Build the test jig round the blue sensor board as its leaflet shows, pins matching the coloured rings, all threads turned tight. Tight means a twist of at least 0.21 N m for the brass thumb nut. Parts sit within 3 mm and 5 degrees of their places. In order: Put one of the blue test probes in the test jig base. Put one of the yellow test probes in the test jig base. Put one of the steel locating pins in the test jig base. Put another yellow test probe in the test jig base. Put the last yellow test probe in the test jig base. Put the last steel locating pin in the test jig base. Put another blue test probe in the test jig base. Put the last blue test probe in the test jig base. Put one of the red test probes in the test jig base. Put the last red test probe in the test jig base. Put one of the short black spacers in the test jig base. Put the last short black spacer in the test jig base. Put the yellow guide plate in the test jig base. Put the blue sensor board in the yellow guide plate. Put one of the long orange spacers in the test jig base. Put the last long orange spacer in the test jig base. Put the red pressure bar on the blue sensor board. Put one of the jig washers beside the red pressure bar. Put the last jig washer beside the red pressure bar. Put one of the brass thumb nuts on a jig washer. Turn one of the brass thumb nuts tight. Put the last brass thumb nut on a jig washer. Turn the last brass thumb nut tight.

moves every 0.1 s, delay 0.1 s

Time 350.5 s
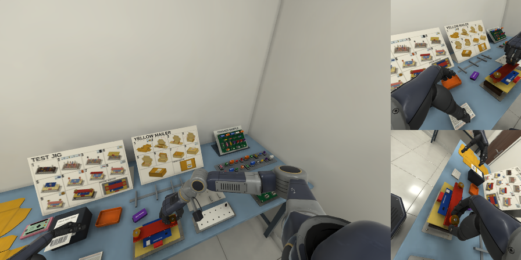C531 R479654321500600501402500479024t516530624i524569625m506570626r490540566l479539560e581593321 L399642292553583519506519402096t515512623i521394624m504394625r487393622l472396602e413626195

Rt499503500
Rt500501500i500499500m500498500
Rt501513495i499492498m500492497r500500498l500500499
Rt503526489i498486496m499486494r500500497l501500497
Rt504532485i498482495m499483493
R500499499500505500500i498483495r500500497l501501497
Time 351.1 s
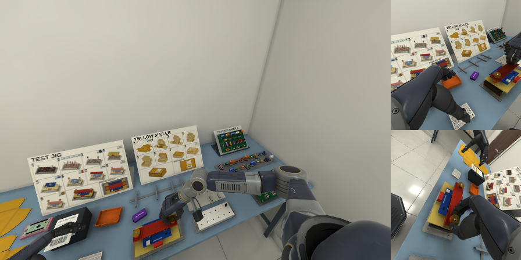C531 R479654321500600500402500479018t516534623i524567625m506568625r490540564l479539558e581593321 L399642292553583519506519402096t515512623i521394624m504394625r487393622l472396602e413626195

R500499499500512500500r500500497
R501499499500517500500l500500498
R501499499500518500500r500500497l500500498
R500499500500517500500
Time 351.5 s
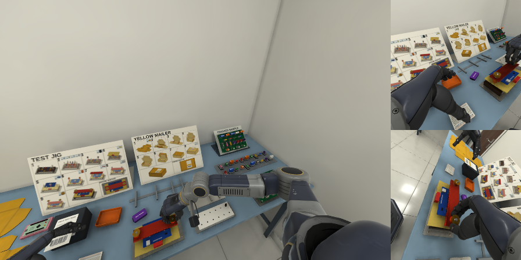C531 R479654321500600500400500498017t513534623i524565625m505569625r490540561l479540555e582594320 L399642292553583519506519402096t515512623i521394624m504394625r487393622l472396602e413626195

R500499500500517500500t508530486i497486495m500483493r500501497l500501498e501509495
R500499501500513500500
hold
Rt511531485m500483493r500501498l500501498
